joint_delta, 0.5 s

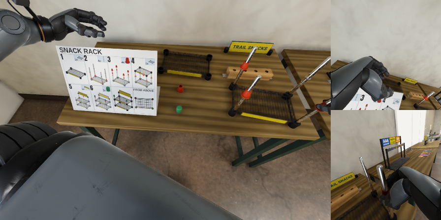R joints 14 62 -14 86 -129 28 -108, 675 -352 174, 54 52 -67, 75 -66 9, 17, tips 17 28 123, 25 60 125, 6 65 124, -14 43 56. L joints -58 62 60 130 114 -32 45, 434 445 372, 51 -76 -41, -83 -55 -1, 33, tips 17 -22 124, 26 -71 125, 6 -71 124, -13 -40 67. Torso joints 753. Base. Camera 111 33 643, 47 25 -85, 47 -88 0

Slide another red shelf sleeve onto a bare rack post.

R501499499498500499499485t501508498i500495499m500496499r500500500 L574614443460344386575512t500506500i501494500m500494500r500500500 T501 B500500500
